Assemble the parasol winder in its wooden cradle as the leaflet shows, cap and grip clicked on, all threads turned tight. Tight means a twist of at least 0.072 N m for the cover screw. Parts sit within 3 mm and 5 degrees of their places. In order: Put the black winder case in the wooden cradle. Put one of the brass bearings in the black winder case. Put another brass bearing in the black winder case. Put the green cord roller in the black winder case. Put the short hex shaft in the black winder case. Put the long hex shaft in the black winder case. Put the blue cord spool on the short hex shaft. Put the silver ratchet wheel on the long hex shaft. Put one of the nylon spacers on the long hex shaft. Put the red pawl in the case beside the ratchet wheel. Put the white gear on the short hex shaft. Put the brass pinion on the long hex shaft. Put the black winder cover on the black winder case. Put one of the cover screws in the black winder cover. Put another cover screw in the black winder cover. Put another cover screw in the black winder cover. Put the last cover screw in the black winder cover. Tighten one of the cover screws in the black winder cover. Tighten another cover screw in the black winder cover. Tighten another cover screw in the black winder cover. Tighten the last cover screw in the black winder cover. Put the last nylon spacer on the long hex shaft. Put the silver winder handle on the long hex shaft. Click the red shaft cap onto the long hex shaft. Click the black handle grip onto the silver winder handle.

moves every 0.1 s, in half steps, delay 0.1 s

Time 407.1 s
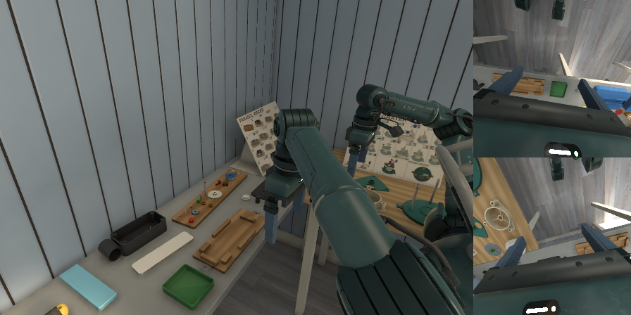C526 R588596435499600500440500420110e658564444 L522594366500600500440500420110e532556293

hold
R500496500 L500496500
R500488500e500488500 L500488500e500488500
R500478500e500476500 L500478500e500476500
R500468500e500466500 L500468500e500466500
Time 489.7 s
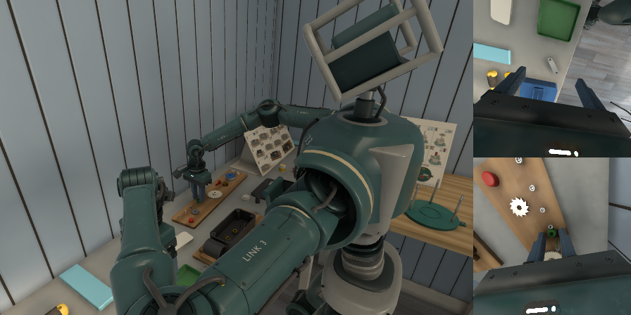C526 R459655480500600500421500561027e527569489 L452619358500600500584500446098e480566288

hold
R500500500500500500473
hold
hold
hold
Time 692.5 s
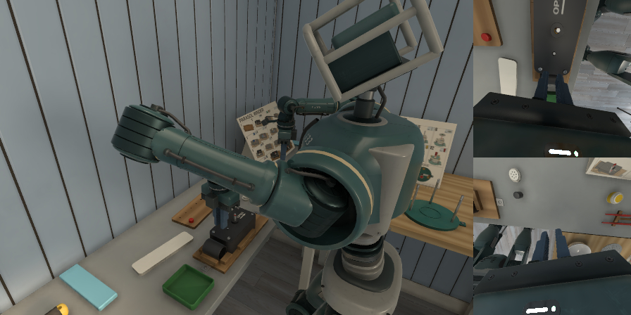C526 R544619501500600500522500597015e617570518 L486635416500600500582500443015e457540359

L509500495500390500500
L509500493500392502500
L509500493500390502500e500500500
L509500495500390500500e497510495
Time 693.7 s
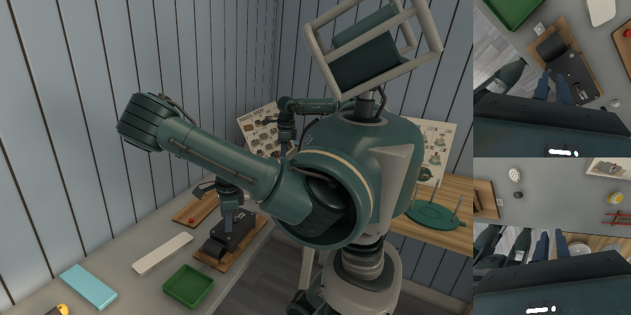C526 R544619501500600500522500597015e617570518 L491635413500600500477500597015e459536361

L504524499500450500500
L502532498500478500500e490526511
L500522498e489522502
hold
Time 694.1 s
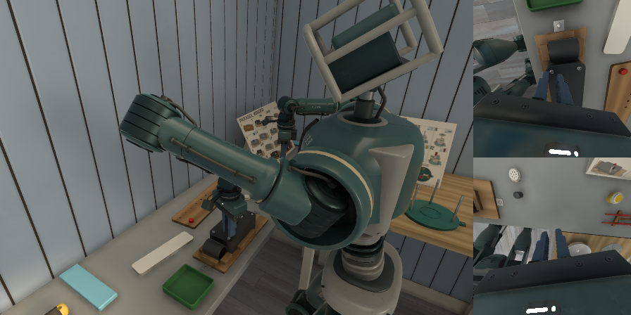C526 R544619501500600500522500597015e617570518 L492640412500600500440500580015e459538363

hold
hold
L498506500e496512497
L498514498e491520494
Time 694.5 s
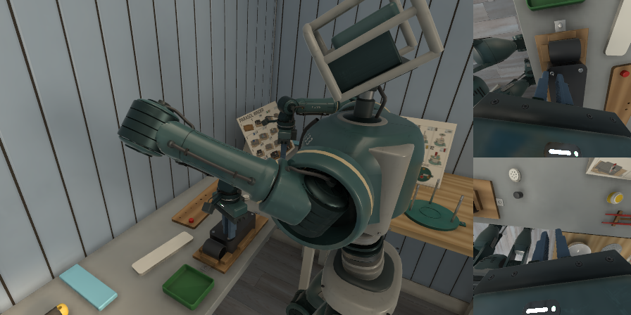C526 R544619501500600500522500597015e617570518 L492641412500600500440500580015e458540363

L498516498e489526494
L498512500e491522494
L498506500e495512495
L500502500500500500485
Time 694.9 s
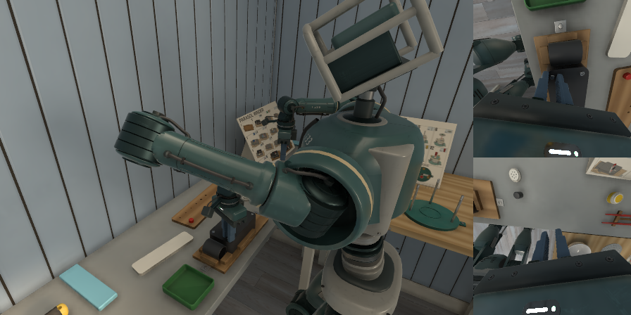C526 R544619501500600500522500597015e617570518 L491644412500600500440500580015e456544362

L500500500
hold
hold
L500500500500506500500
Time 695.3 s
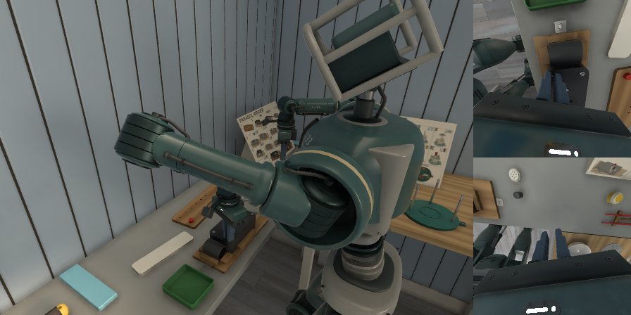C526 R544619501500600500522500597015e617570518 L491644412500600500440500580007e456545362

L500500500500546500500e492522489
L500500500500588500500
L500500500500606500500
L500500500500612500500
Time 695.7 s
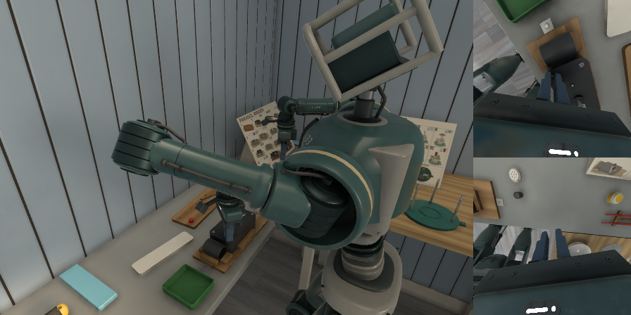C526 R544619501500600500522500597015e617570518 L491644412500600500478500598007e455548361

L500500500500612500500e503492505
L500500500500612500500
L500500500500612500500
L500500498500612500500e504494503
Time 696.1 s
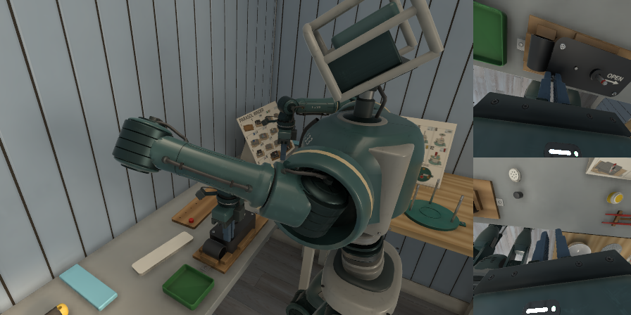C526 R544619501500600500522500597015e617570518 L491644412500600500557500582007e455547361

L500500498500612500500
L500500498500612500500
L500500498500612500500e503494505
L500500498498612500500
